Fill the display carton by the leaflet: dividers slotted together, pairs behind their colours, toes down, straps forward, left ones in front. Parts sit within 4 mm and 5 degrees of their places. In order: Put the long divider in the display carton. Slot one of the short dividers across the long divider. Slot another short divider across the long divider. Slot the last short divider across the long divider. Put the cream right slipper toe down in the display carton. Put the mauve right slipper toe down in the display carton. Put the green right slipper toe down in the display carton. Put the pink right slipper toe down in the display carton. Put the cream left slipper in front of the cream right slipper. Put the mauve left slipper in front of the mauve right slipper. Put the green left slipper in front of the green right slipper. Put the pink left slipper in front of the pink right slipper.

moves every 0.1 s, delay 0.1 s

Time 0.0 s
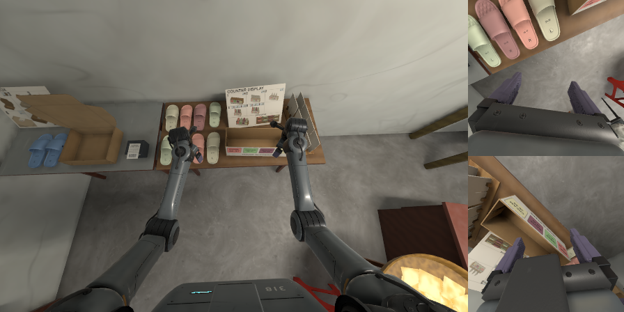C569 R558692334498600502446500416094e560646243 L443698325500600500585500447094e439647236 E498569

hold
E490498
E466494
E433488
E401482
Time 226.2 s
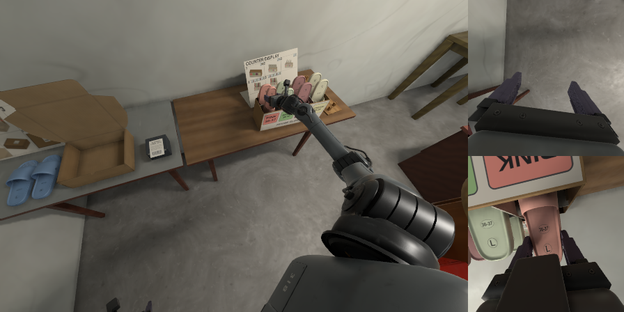C561 R551658437476546585404499473059e601628309 L412684199465593513591530529094e499648137 E451560

R500514500
R500511500
hold
R500501500
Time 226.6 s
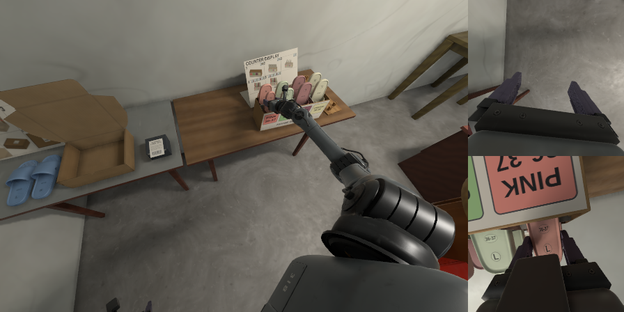C561 R551663437476546586404499473059e601629308 L412684199465593513591530529094e498648137 E451560

hold
hold
hold
R500500500500500500526
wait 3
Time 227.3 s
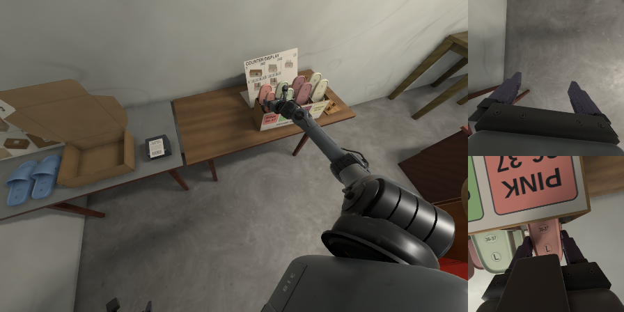C561 R551663437476546585404499473064e601629308 L412684199465593513591530529094e499648137 E451560

hold
hold
R501496495
R504490486
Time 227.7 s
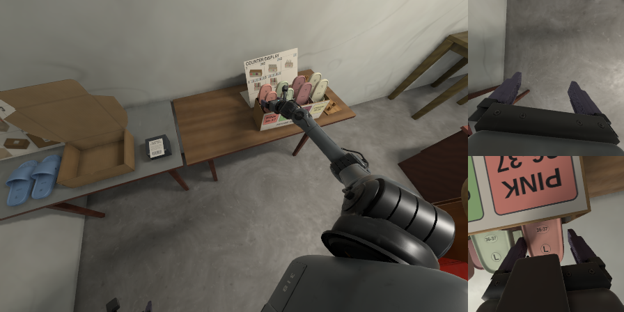C561 R551663437476546585404499473085e601629307 L412684199465593513591530529094e499648137 E451560

R507484477
R509478471e521501478
R510472469e521500476
R511466469e521498477
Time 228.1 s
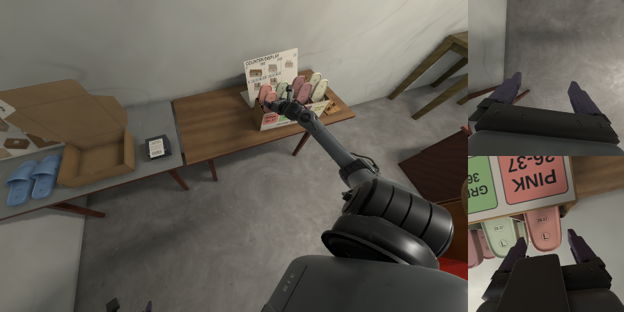C561 R554655426476546586404499473085e610628298 L412684199465593513591530529094e499648137 E451560

R510466473e517497482
R507474480e511497488
R504484489e505498493
R501494496
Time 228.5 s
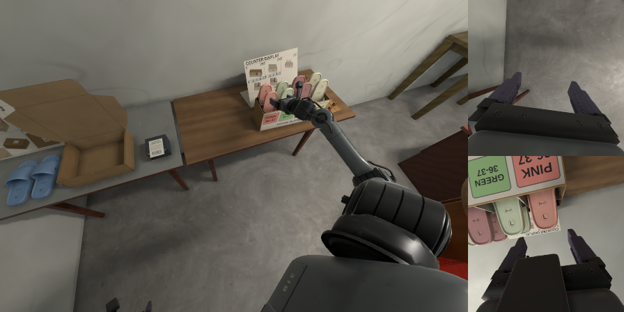C561 R558642416476546586404499473085e616627292 L412684199465593513591530529094e499648137 E451560

hold
R500500500
hold
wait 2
R510500503
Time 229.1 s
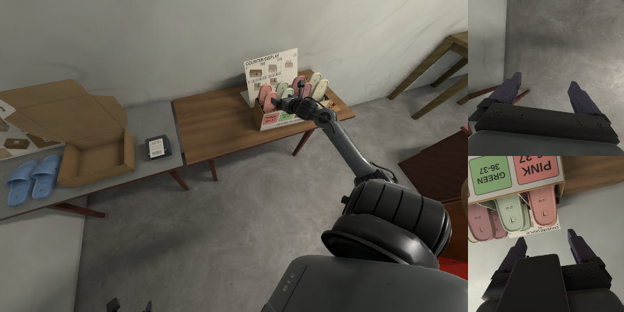C561 R558641415476546585404499473085e616628292 L412685199465593513591530529094e499648137 E451560

R522500506
R531500509
R535500510
R536500510
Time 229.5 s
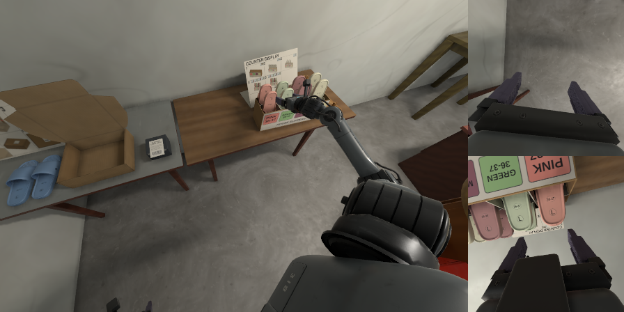C561 R568641418476546585404499473085e619625291 L412685199465593513591530529094e499648137 E451560

R536501510
R530500508e503496501
R521500506e502498501
R511500503e501499501
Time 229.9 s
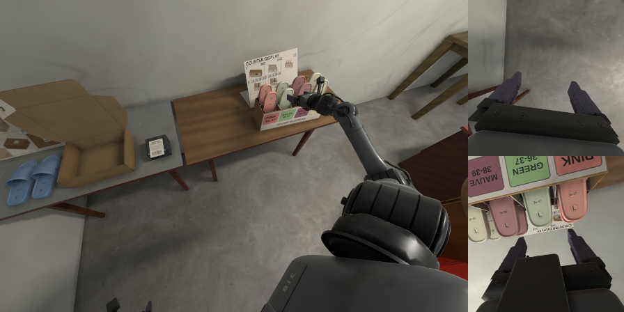C561 R582641422476546585404499473085e621623291 L412685199465593513591530529094e499648137 E451560

hold
hold
hold
hold
R497510507
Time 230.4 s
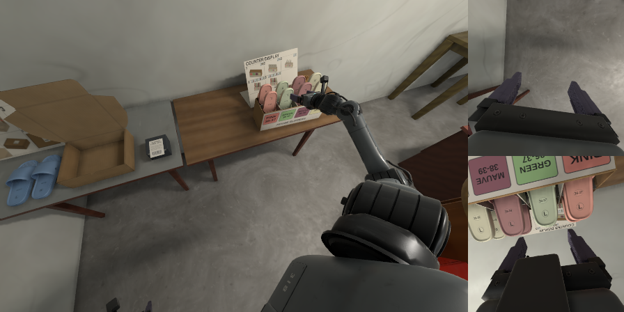C561 R584641423476546585404499473085e621623291 L412684199465593513591530529094e499648137 E451560

R494520515500501500500
R492525519501502499500
R493527519
R494525516500501499500
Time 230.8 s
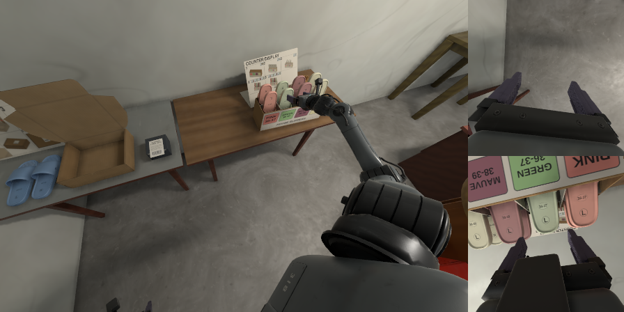C561 R582650429478546586403500475085e617624297 L412684199465593513591530529094e498648136 E451560

R495519513500501499500
R497511508501501499500
hold
hold
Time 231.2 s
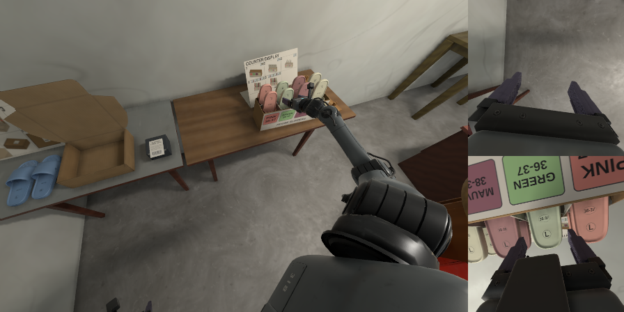C561 R580657434479545587403501476085e614624300 L412684199465593513591530529094e499648136 E451560

hold
hold
R500500500500500500509
hold
hold
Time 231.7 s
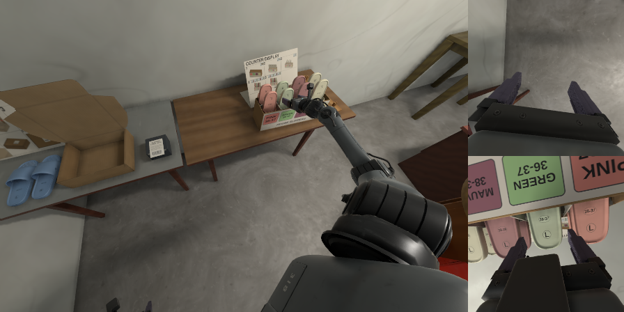C561 R580657434479545587403501476085e614624300 L412684199465593513591530529094e499648137 E451560

hold
hold
hold
R499501501
R499505507500499501500
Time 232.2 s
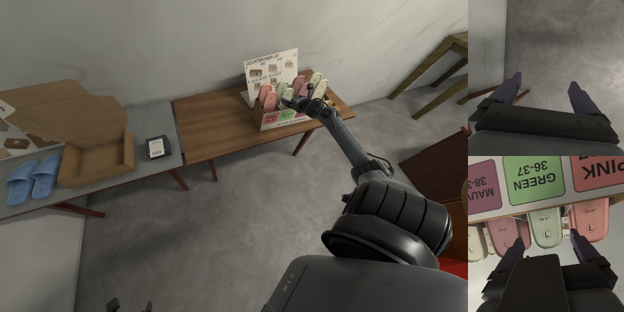C561 R580657434479545587403501476094e614624300 L412684199465593513591530529094e499648137 E451560

R498509512500498501500
R498509514
R497508513501499500500
R497508512
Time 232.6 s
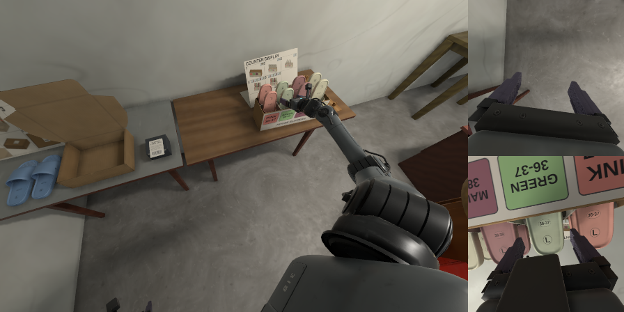C561 R579660439477545586403500474094e610624305 L412684199465593513591530529094e499648137 E451560

R497508511
R497506510
R497505508
R499503505
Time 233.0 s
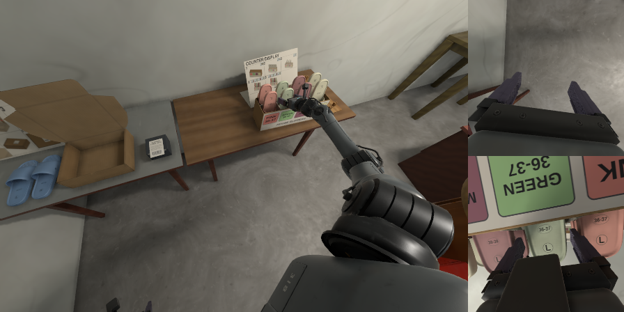C561 R578664443477544587403501474094e606623309 L412684199465593513591530529094e499648137 E451560

R500502501
Re497503499
hold
hold
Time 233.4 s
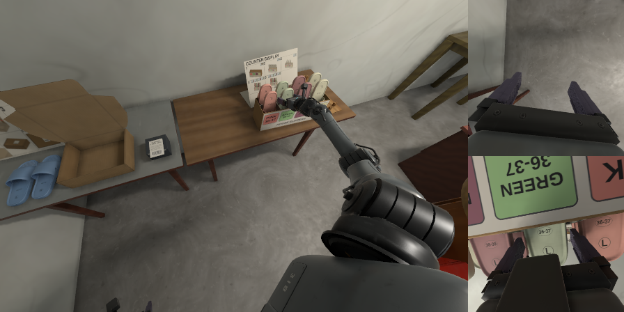C561 R577665444477544587403501474094e605624310 L412685199465593513591530529094e499648137 E451560

R500499500500500500462
hold
R500500500
hold
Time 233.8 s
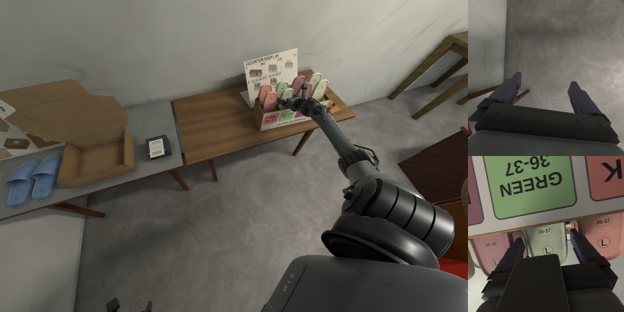C561 R577664444477544587403501474092e605624309 L412685199465593513591530529094e499648137 E451560

hold
hold
hold
hold
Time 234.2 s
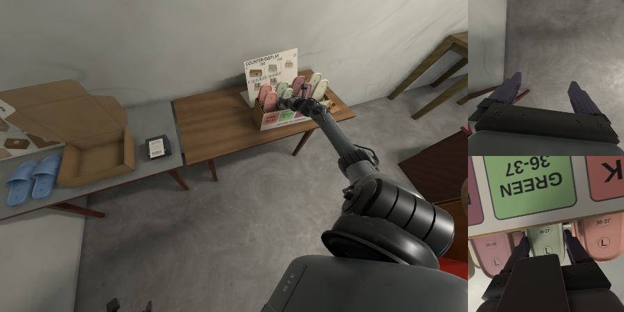C561 R577664444477544587403500474066e605624310 L412685199465593513591530529094e499648137 E451560

hold
hold
hold
hold
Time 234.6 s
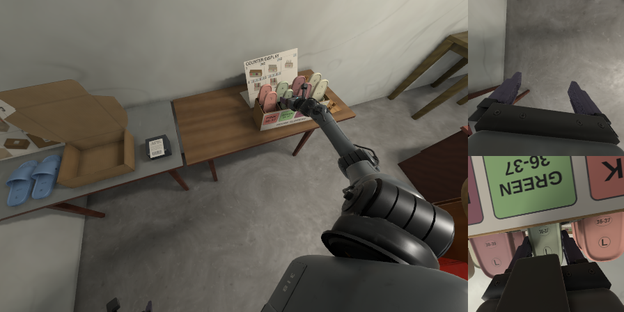C561 R577664444477544587403500474059e605624309 L412685199465593513591530529094e499648137 E451560

hold
R500499501498500500500
R500497502497500499500
R500496505496499498500
R499498506495499498500
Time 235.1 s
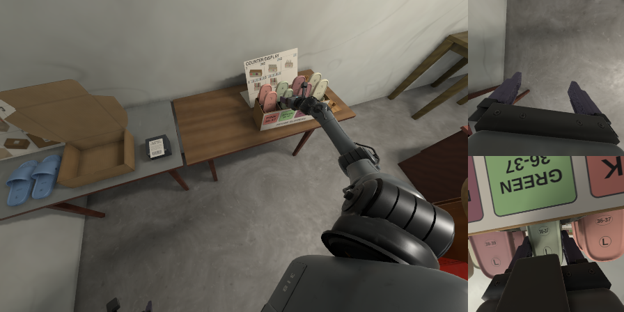C561 R577664445477548585404501473059e605622312 L412685199465593513591530529094e499648137 E451560

R500502505
R500505502499499500500
R500505499
hold
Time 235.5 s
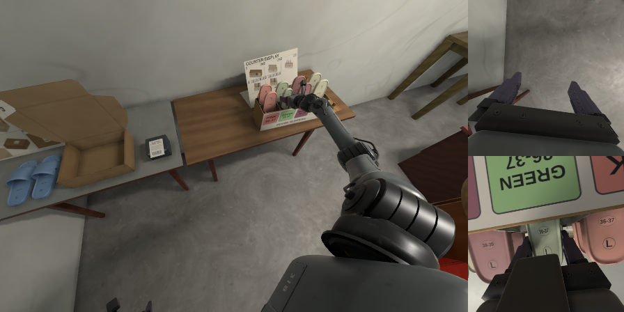C561 R577665446476550583404501472059e604620314 L412685199465593513591530529094e499648137 E451560

hold
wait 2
R500502499499500500525
hold
hold
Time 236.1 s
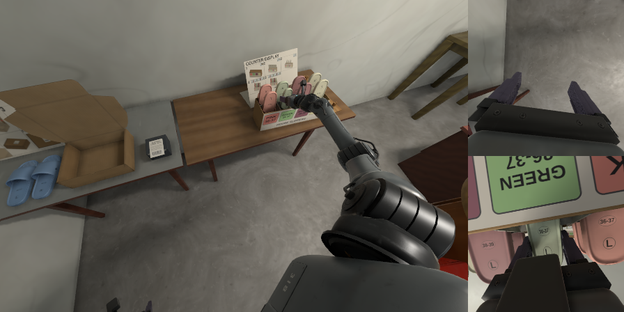C561 R577665446476551583404501472059e604620314 L412685199465593513591530529094e499648137 E451560

hold
hold
R500499501
hold
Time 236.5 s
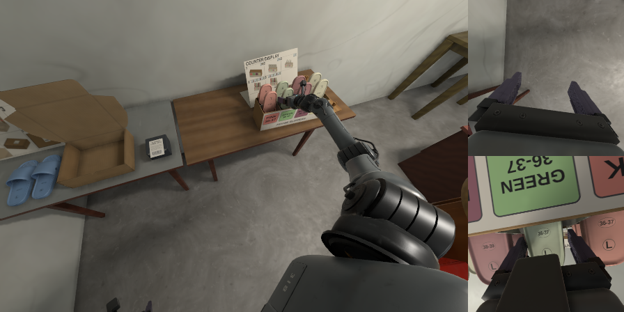C561 R577665446476551583404501472084e604620314 L412685199465593513591530529094e499648137 E451560

hold
R501496495
R504489486
R507482477
